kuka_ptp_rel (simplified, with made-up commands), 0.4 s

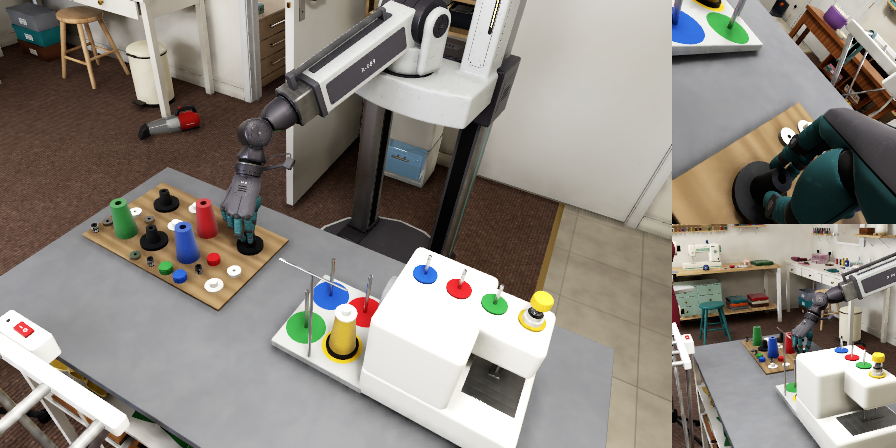R joints 15 69 34 33 -43 -57, 610 -71 50, 1 0 -100, 92 38 1, 18, tips 15 32 122, 24 65 123, 6 64 122, -8 30 75, -17 31 66. Torso joints 694. Base. Camera 1201 523 798, -65 -39 -65, -56 82 6

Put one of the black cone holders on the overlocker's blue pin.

PTP_REL {A1 -0.02, A2 1.68, A3 -6.2, A4 -0.96, A5 -1.40, A6 1.33}
GRIP(2.6)
SET_index({index_x -0.4, index_y -1.8, index_z 0.0})
SET_ring({ring_x 0.3, ring_y -1.4, ring_z -4.1})
SET_little({little_x 0.3, little_y -1.2, little_z -4.1})
